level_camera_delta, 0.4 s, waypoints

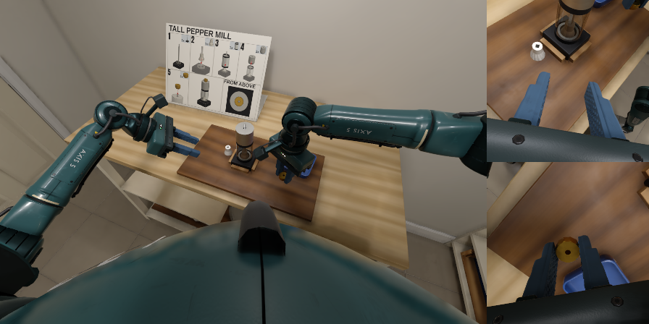R 114 481 326, 0 100 -2, -60 1 80, 24. L -139 433 392, 75 64 15, 20 0 -98, 40. Base. Head 4 52. Camera 562, 0 79 61, 100 0 0

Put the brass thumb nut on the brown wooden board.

R500544500500518500476 B500500500
